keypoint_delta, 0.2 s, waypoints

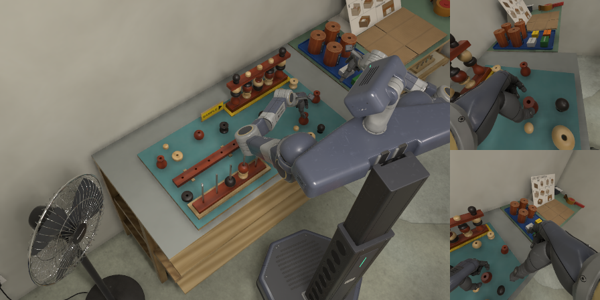R 509 1322 1332, -38 91 14, 36 0 93, 72, tips 15 -12 123, 15 106 124, 6 43 74, -10 40 66, -22 39 60. L 377 1549 1301, 39 91 -12, -28 0 -96, 27, tips 15 -18 125, 15 -75 125, 7 -44 74, -10 -40 66, -21 -39 59. Base. Camera 1650, 1 82 57, 100 -1 0

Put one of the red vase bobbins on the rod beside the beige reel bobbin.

R500500500502500504498500496t500500500i500500500m500500501r500500500l500500500 L499499499499500496501500505t500500501i500500500m500500500r500500500l500500500 B500500500
